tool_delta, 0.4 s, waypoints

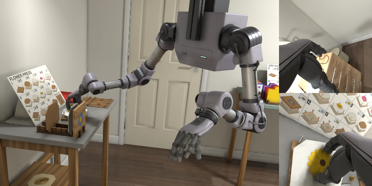R -365 556 1494, 0 100 0, -92 0 39, 65, tips 14 8 124, 24 87 125, 5 90 125, -12 41 59, -27 38 53. L 182 426 762, -9 96 -28, 84 22 49, 96, tips 15 12 123, 26 -105 124, 5 -106 125, -16 -106 122, -40 -102 103. Base. Camera 606, 2 28 96, 100 -6 0

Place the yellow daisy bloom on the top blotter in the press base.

R500500496500500500485t500507500i500498500m500498500r500501498l500500500 L500500500 B500500500
